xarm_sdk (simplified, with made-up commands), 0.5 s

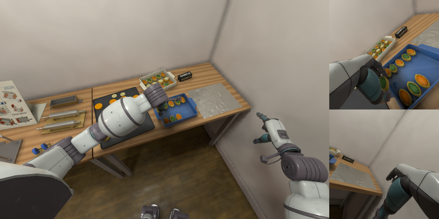R 516 -413 935, 55 -1 -83, 83 -2 55, 86, tips 21 -14 152, 22 130 153, 9 54 93. L 579 113 901, -6 -3 -100, -94 -33 7, 48, tips 21 -23 153, 34 -91 154, 9 -93 154. Base. Head 9 53. Camera 129 11 1518, 59 9 -80, 15 -99 0
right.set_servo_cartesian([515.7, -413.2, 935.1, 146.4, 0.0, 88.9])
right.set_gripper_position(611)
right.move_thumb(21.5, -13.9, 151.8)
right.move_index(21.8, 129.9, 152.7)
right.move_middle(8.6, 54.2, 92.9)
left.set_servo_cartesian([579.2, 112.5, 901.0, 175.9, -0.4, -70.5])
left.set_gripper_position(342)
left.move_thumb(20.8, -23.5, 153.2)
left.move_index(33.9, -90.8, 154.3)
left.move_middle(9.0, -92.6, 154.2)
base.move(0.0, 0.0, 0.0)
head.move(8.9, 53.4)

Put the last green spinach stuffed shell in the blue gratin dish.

right.set_servo_cartesian([515.8, -413.4, 935.6, 146.2, -0.1, 89.0])
right.set_gripper_position(613)
right.move_thumb(21.2, -13.5, 151.9)
right.move_index(22.0, 129.5, 152.5)
right.move_middle(8.6, 54.1, 92.8)
left.set_servo_cartesian([627.2, -0.7, 896.1, 174.6, -0.1, -62.2])
left.set_gripper_position(238)
left.move_thumb(20.7, -27.7, 152.7)
left.move_index(33.6, -89.3, 153.7)
left.move_middle(9.0, -90.6, 153.7)
base.move(0.1, -0.1, 0.0)
